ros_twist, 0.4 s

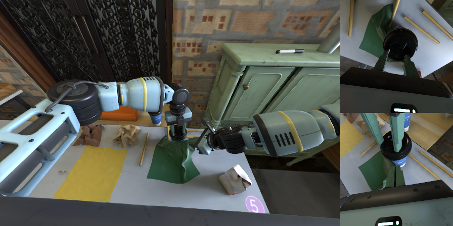R 459 -82 143, 39 57 -73, 83 -56 1, 2. L 494 -20 165, -16 -7 -99, 30 -95 2, 44. Base. Head 3 45. Camera 160 4 629, 71 4 -71, 5 -100 0

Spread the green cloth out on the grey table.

right_twist: {linear: {x: -0.002, y: -0.022, z: -0.038}, angular: {x: -0.09, y: 0.06, z: 0.23}}
right_gripper: {position: 0.000}
left_twist: {linear: {x: 0.000, y: 0.000, z: 0.000}, angular: {x: 0.00, y: 0.00, z: 0.00}}
left_gripper: {position: 0.044}
cmd_vel: {linear: {x: 0.000, y: 0.000}, angular: {z: 0.000}}
head: {pan: 0.00, tilt: 0.00}
